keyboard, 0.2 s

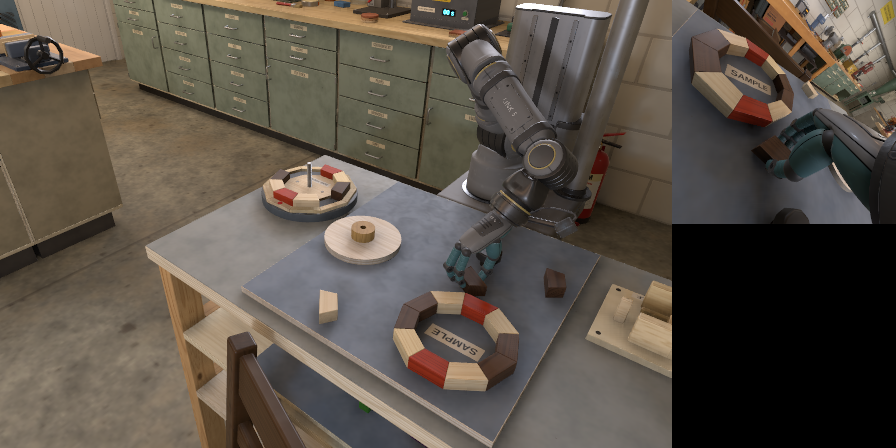R 229 503 611, 0 100 0, -96 0 -27, 23, tips 12 21 104, 18 56 105, 4 57 105. Base. Camera 535, 1 55 84, 100 -1 0

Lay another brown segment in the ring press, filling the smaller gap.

> a5 r21 w5 e3 x15 middle 0 -1 -1
